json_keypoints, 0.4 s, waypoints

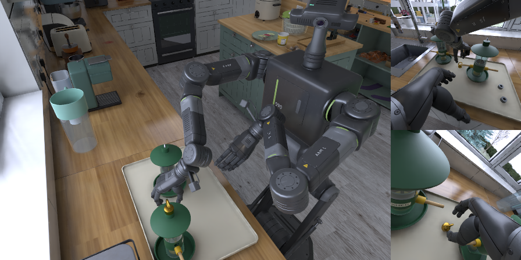R 568 0 74, 0 0 -100, 91 -40 0, 44, tips 15 17 124, 24 77 125, 6 77 125, -10 40 66, -22 39 60. L 316 -35 147, 29 -50 -82, -87 -50 0, 96, tips 16 11 123, 21 -106 124, 4 -101 125, -13 -100 123, -29 -96 107. Base. Camera 757 575 860, -36 -69 -62, -87 49 -3
{"right": {"points": [568.2, 0.5, 193.5, 539.1, 13.1, 73.4, 597.7, -12.8, 73.6], "thumb": [15.2, 17.5, 124.3], "index": [23.8, 76.6, 125.3], "middle": [6.2, 76.6, 125.3], "ring": [-9.9, 40.0, 66.5], "little": [-21.5, 39.0, 60.1]}, "left": {"points": [281.5, 25.3, 244.6, 265.8, -63.5, 146.4, 366.4, -5.8, 146.7], "thumb": [15.9, 11.1, 123.4], "index": [20.8, -105.7, 124.2], "middle": [4.0, -101.5, 125.4], "ring": [-12.5, -99.8, 123.0], "little": [-29.0, -95.9, 106.6]}, "base": [0.0, 0.0, 0.000]}

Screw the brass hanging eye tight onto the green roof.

{"right": {"points": [566.4, -2.1, 173.6, 541.7, 8.5, 53.6, 591.3, -13.4, 53.7], "thumb": [15.2, 22.0, 124.3], "index": [23.8, 72.1, 125.3], "middle": [6.2, 72.1, 125.3], "ring": [-10.0, 40.1, 66.8], "little": [-21.3, 39.1, 60.1]}, "left": {"points": [281.4, 25.3, 244.6, 271.1, -60.4, 146.5, 361.0, -8.9, 146.7], "thumb": [15.0, 2.5, 124.3], "index": [20.8, -96.5, 125.3], "middle": [3.8, -93.8, 125.2], "ring": [-12.1, -94.2, 121.2], "little": [-27.3, -94.9, 107.4]}}
